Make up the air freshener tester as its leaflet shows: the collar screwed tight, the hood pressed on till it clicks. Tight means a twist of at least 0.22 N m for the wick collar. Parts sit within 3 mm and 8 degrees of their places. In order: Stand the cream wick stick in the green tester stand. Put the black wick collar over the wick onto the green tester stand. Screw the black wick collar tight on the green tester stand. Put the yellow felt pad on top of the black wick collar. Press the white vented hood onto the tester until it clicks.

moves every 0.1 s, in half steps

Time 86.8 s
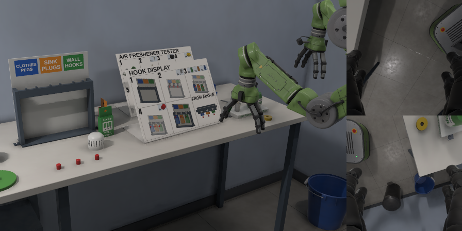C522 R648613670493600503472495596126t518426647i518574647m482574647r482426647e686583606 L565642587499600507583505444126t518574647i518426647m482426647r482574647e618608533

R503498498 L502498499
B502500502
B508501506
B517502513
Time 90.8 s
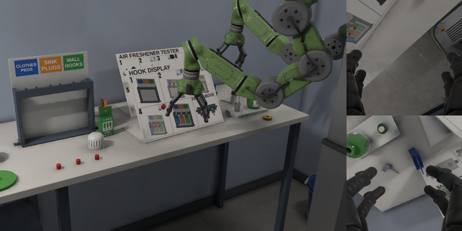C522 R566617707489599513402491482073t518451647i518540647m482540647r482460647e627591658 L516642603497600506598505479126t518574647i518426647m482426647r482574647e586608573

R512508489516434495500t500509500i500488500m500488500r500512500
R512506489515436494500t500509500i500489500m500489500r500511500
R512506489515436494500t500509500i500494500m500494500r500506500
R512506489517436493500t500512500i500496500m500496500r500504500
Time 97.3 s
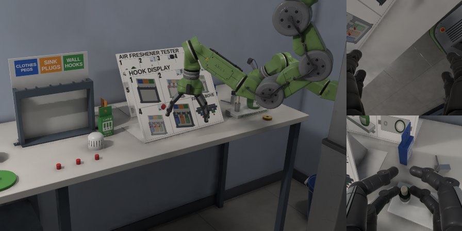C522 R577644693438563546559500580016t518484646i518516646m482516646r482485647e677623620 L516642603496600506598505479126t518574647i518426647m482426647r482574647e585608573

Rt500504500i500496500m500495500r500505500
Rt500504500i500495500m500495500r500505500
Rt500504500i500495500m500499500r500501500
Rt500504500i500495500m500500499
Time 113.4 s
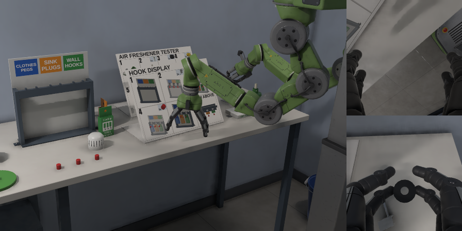C522 R580647747461569560584500554025t518479646i518521647m482524647r482476647e652626652 L517657603497600506598505479126t518574647i518426647m482426647r482574647e586623573

R539458415500488500500r500515495
R539458415499488498500m500484495
R538458413499488498500r500516495
R538460416498488501500m500483495
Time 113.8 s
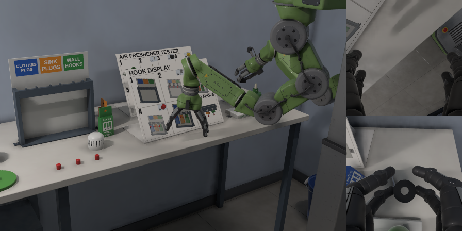C522 R587639729456569557579500561025t518479646i518521647m482524647r482476647e660630641 L516657603497600506598505479126t518574647i518426647m482426647r482574647e586623573

R535462422498490501500r500517495
R531468433499492498500m500482494
R524474448499492498500r500517494
R517482463m500481494r500518494
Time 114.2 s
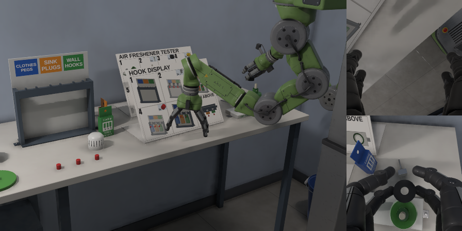C522 R593632715452569554575500566025t518479646i518521647m482524647r482476647e667631633 L517657603496600506598505479126t518574647i518426647m482426647r482574647e586623573

R510490480
Rm500480494r500519494
Rm500480493
R502500499500498500500m500479493r500520493
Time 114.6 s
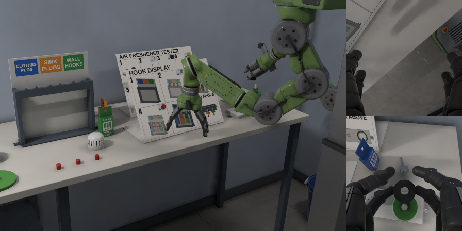C522 R594631712452569553574500567025t518479646i518521647m482524647r482476647e668631632 L516657603496600506598505479126t518574647i518426647m482426647r482574647e585623573

hold
Rm500478493r500521493
hold
R505500496m500478492
R512504486m500477492r500522492
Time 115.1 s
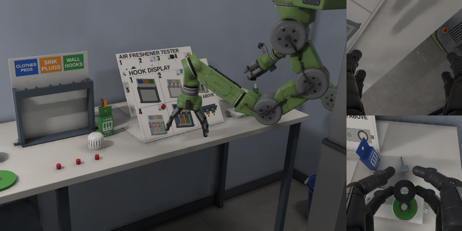C522 R595631712451569553574500568025t518479646i518521647m482523647r482476647e668631632 L517657603496600506598505479126t518574647i518426647m482426647r482574647e586623573

R521508477
R522512476r500523492
R519512481m500476491
R510514490
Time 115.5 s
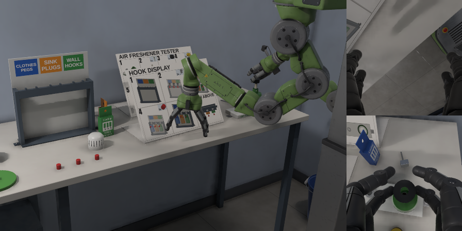C522 R598633708451569553574500568025t518479646i518521647m482523647r482476647e672632627 L517657603496600506598505479126t518574647i518426647m482426647r482574647e586623573

R504516495m500475491r500524491
R500518497
R502522499r500525491
R503526500m500474490
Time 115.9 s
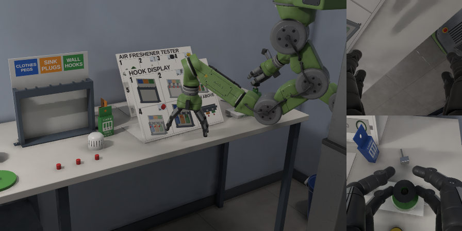C522 R598637708451569553574500568025t518479646i518521647m482523647r482476647e673633625 L516658603496600506598505479126t518574647i518426647m482426647r482574647e585623573

R504526499r500526490
R503522498 L502498499
R503514498m500473490
Rm500473489r500527490
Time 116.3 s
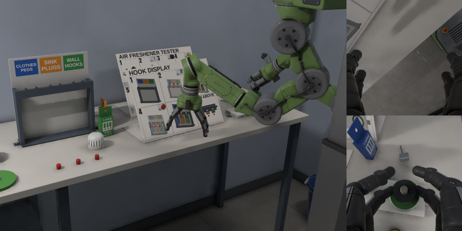C522 R599642708451569553574500568025t518479646i518521647m482523647r482476647e675634624 L516657603496600506598505479126t518574647i518426647m482426647r482574647e585623573

R502502499
Rm500472489r500528489
hold
Rt500495500i500505500m500477490r500524490
R502500499t500490500i500511500m500483492r500518492
Rt500485500i500516500m500490494r500510494
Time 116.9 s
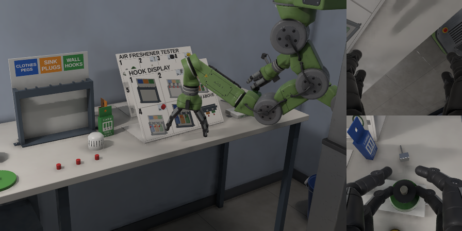C522 R599642708451569553574500568039t518472647i518527647m482524646r482476646e675634624 L516657603496600506598505479126t518574647i518426647m482426647r482574647e585623573

R502498499t500483500i500518500m500498496r500502496
Rt500482500i500518500m500507499r500493499
Rt500487500i500514499m500513500r500487500
Rm500517501r500484501
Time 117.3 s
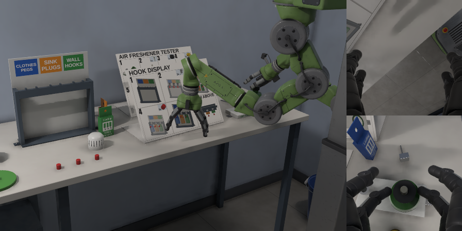C522 R599642708451569553574500568076t518453647i518545647m482529644r482470645e675634624 L516657603496600506598505479126t518574647i518426647m482426647r482574647e585623573

Rm500518502r500482502
Rm500514502r500486502
Ri500501500r500491501
Rm500504500
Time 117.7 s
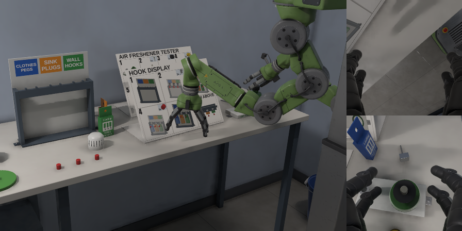C522 R599642708451569553574500568082t518451647i518549646m482548647r482452647e675634624 L516657603496600506598505479126t518574647i518426647m482426647r482574647e585623573

R502500499496500495500t500505500i500495501m500494500r500506500
R503500498486500488500t500511500i500489500m500488500r500512500
R503500498477500479500t500512500i500488500m500488500r500512500
R502502499472500476500t500510500i500488500m500488500r500512500
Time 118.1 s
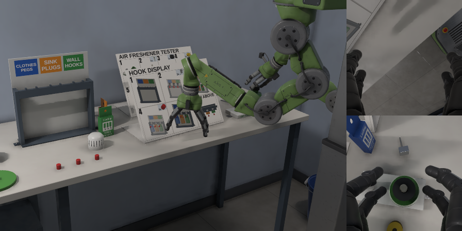C522 R599643707457577547574500568064t518460647i518541646m482539647r482461647e671632628 L516657603496600506598505479126t518574647i518426647m482426647r482574647e585623573

R500502497471500474500t500510500i500489500m500495500r500505500
R502502499471502474500t500505500i500495500m500495500r500505500
R503502498473500473500t500501500i500499500m500499500r500501500
R503502498473500473500t500504499i500494499m500491499r500509499
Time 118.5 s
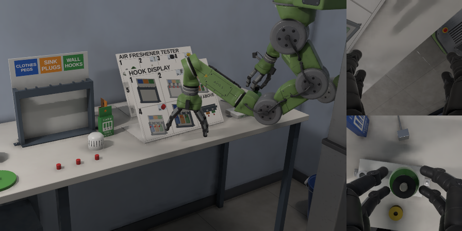C522 R600644707475593528574500568048t518468647i518533647m482533647r482467647e662625638 L516657603496600506598505479126t518574647i518426647m482426647r482574647e585623573

R502502496472500476500t500501500i500499500m500499500r500501500
R500502497472500476500t500504499i500494499m500495499r500505499
R502502499472500476500t500500501i500500501m500501500r500499500
R502502499471500474500
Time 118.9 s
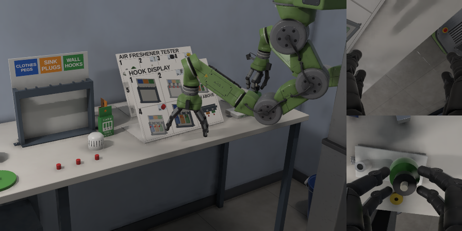C522 R600645706492599508574500567042t518471647i518529646m482529646r482471646e654615647 L516657603496600506598505479126t518574647i518426647m482426647r482574647e586623573

R503502498476500478500t500499500
Ri500501500e485450513
R503500498
R503500498500500500500
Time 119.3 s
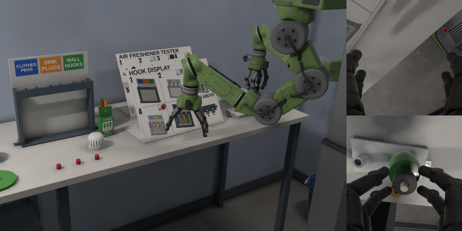C522 R600645706500600500574500568043t518470646i518530647m482529646r482471646e650607651 L516658603496600506598505479126t518574647i518426647m482426647r482574647e586623573

hold
hold
Rt500504500i500495499m500496500r500504500
Rt500509500i500489499m500490500r500510500
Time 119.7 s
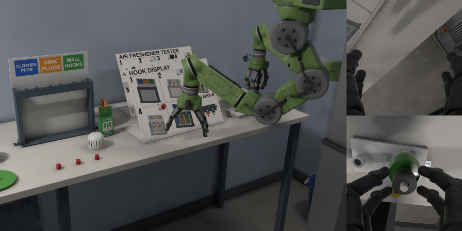C522 R600645706500600500574500568039t518472646i518528646m482528646r482472646e650607651 L516657603496600506598505479126t518574647i518426647m482426647r482574647e586623573

Rt500511500i500488500m500489500r500512500
Rt500511500i500489500m500488500r500512500
Rt500503499i500495499m500495499r500505499
Rt500509497i500487495m500486495r500513495
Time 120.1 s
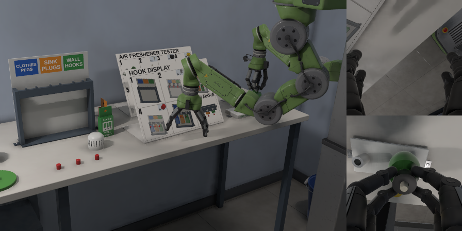C522 R600645706500600500574500568020t518482646i518518646m482518646r482482646e650607651 L516657603496600506598505479126t518574647i518426647m482426647r482574647e586623573

Rt500515493i500477489m500477489r500522489
Rt500517492i500475488m500475488r500525488
R502498499500516500500t500515493m500477489
R502498499500558500500t499515494i500476489m500477490r500524489
